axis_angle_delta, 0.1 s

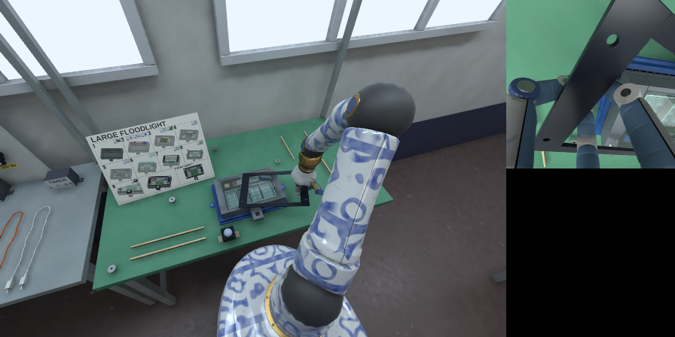R 424 -188 880, 1 2 -100, 36 93 2, 4, tips 0 -15 143, 5 -5 146, -5 -5 146. Base. Camera 13 129 1605, 61 -19 -77, -29 -96 0

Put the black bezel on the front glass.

position: 1.3 -1.5 0.0; rotation: -0.12 0.04 0.99 4.0; gripper: 2.6; thumb: 0.0 1.2 -0.6; index: -3.1 -0.9 -2.3; middle: 2.9 -0.9 -2.3
base: 0.0 0.0 0.0
